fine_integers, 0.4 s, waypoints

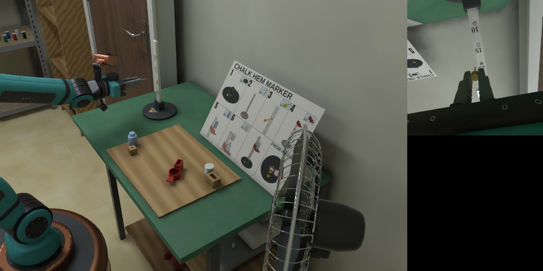R 564 114 977, 99 8 -9, -8 100 -4, 13. Camera 75 -1102 1611, 45 69 -56, 84 -54 0
56374,11440,97708,-1044,16612,276,1252

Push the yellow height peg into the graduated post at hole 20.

59420,13453,98271,-285,15733,274,45
